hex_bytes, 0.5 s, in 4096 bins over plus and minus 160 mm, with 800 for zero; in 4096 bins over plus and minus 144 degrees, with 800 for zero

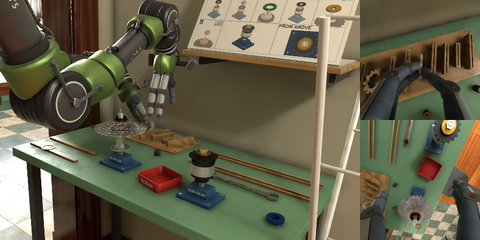R -31 235 936, 0 100 0, -27 0 -96, 126, tips 0 -75 146, 12 74 147, -12 74 147. L -114 376 1259, 40 88 24, 52 0 -85, 0, tips 0 9 146, 12 -7 147, -12 -7 147. Base. Camera 435, 1 28 96, 100 -5 0

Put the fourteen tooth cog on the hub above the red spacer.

8008008008008008000008008008008008008008008008007D195E5127BA85C780FFF80072F7888008B47B08008A87AB800800800
